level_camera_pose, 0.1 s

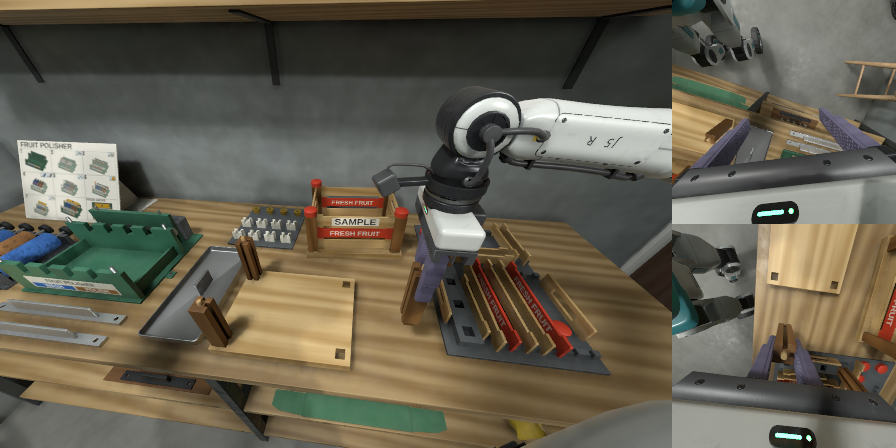R 146 314 244, 2 100 -1, 13 1 99, 32. L -464 228 77, 0 100 0, -94 0 -34, 128. Base. Camera 526, 0 60 80, 100 0 0
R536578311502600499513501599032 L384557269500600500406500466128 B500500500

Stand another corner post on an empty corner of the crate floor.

R524579308501600499512501599020
